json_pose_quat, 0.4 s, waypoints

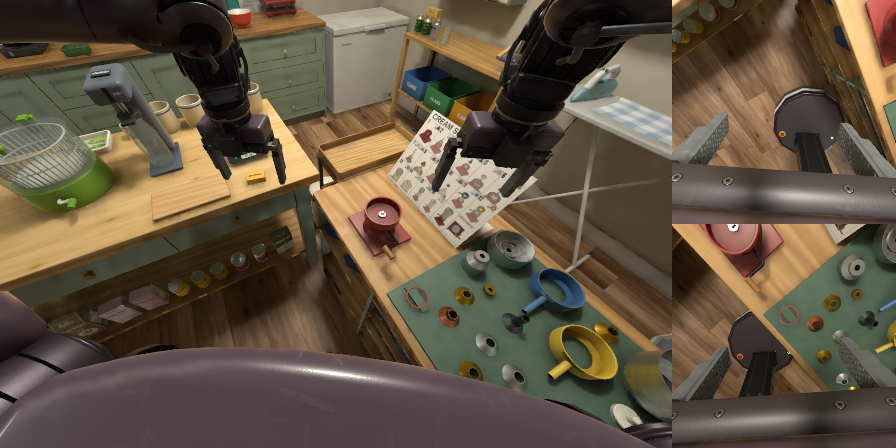R 441 -194 410, 0 0 -100, 0 -100 0, 110. L 461 223 374, 0 0 -100, 0 -100 0, 110. Base. Camera 128 10 692, 58 7 -81, 12 -99 0
{"right": {"position": [0.441, -0.194, 0.410], "rotation": [0.001, 1.000, 0.000, -0.002], "gripper": 0.110}, "left": {"position": [0.461, 0.223, 0.374], "rotation": [0.001, 1.000, 0.000, -0.001], "gripper": 0.110}, "base": [0.000, 0.000, 0.000]}

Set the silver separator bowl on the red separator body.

{"right": {"position": [0.413, -0.225, 0.331], "rotation": [0.001, 1.000, 0.016, -0.003], "gripper": 0.070}, "left": {"position": [0.461, 0.222, 0.374], "rotation": [0.000, 1.000, 0.000, -0.001]}}
